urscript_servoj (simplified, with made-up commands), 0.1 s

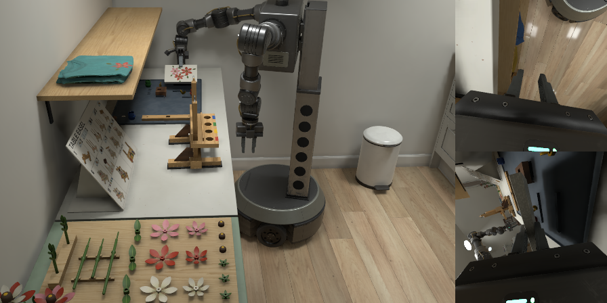R joints 77 21 -96 40 -65 64 -80, 608 -137 883, -24 87 -44, 12 -42 -90, 15. L joints -5 109 -79 133 -6 -25 -158, 104 537 789, 1 3 -100, -96 -27 -2, 31. Torso joints 711. Base. Camera -139 2141 1734, 17 -84 -51, -98 -21 1
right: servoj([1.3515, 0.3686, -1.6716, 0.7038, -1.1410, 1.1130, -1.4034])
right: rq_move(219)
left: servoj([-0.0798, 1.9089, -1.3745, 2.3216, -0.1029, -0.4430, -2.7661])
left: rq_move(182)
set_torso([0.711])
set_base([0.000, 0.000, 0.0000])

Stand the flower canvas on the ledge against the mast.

right: servoj([1.3487, 0.3627, -1.6562, 0.6895, -1.1728, 1.1069, -1.4306])
right: rq_move(236)
left: servoj([-0.0796, 1.9114, -1.3744, 2.3227, -0.1030, -0.4415, -2.7657])
set_torso([0.712])
set_base([0.000, 0.000, 0.0002])
